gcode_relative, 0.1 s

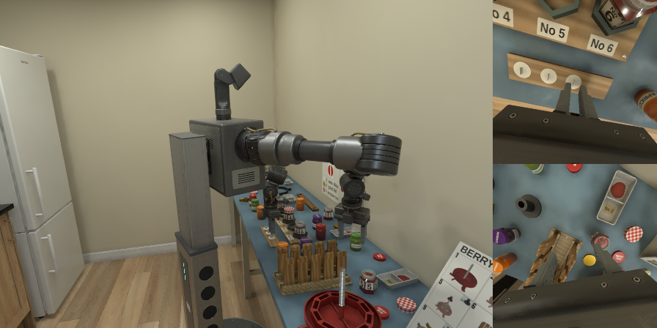R 339 -422 175, 10 4 -99, 35 -94 -1, 68. L 270 3 52, 0 0 -100, -30 -96 0, 16. Base. Camera -448 -1095 692, 46 86 -22, 87 -49 -5

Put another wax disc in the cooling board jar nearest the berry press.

T1 G91 G1 X-22.5 Y-16.1 Z-0.6 A0.2 B-0.6 C3.0 S68.4
T2 G91 G1 X-0.7 Y0.5 Z-0.7
